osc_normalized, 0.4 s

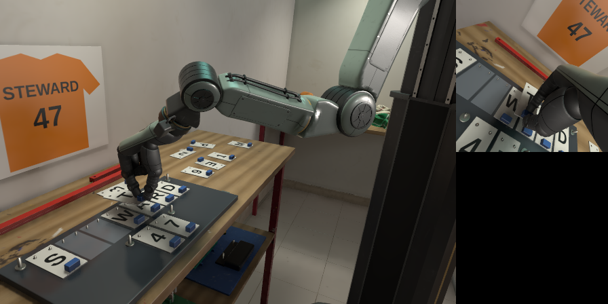R 633 -69 73, -1 0 -100, 70 -71 0, 0, tips 19 43 149, 22 68 150, 8 54 76, -14 52 67. Base. Camera 689 551 381, -35 -88 -33, -94 35 6

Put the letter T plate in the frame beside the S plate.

[0.429, 0.496, -0.003, -0.004, 0.004, -0.022, 1.00, 0.000, 0.000, 0.000, 0.000, 0.000, 0.000, 0.000, 0.000, 0.000, 0.000, 0.000, 0.000, 0.000, 0.000, 0.000]
